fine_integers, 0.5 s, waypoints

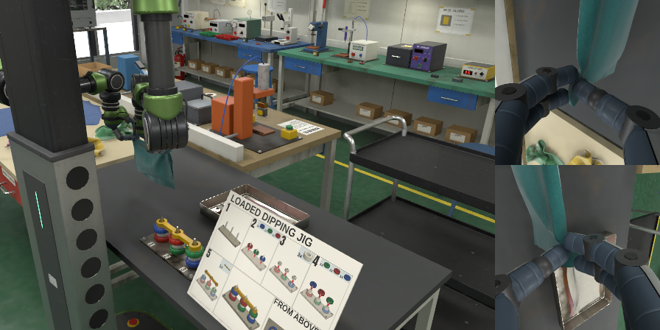R 284 23 235, 57 -3 -82, 82 -5 57, 0, tips 0 -17 143, 12 -4 144, -12 3 144. L 293 227 217, 57 -3 -82, -82 4 -57, 0, tips 0 4 144, 12 -8 147, -12 -13 145. Base. Camera -624 -1131 814, 69 60 -41, 66 -75 2
28390,2269,23524,19196,18185,5745,0,0,-1662,14313,1152,-380,14437,-1152,310,14411,29331,22680,21710,-18307,19258,-6031,0,0,356,14382,1151,-811,14673,-1152,-1330,14487,0,0,0

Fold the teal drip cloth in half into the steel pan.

28399,2143,23478,19175,18227,5652,0,0,-1551,14243,1151,-612,14318,-1152,434,14419,29339,22610,21584,-18373,19248,-6060,0,0,-73,14192,1152,-181,14408,-1151,-1187,14431,1,-13,-4
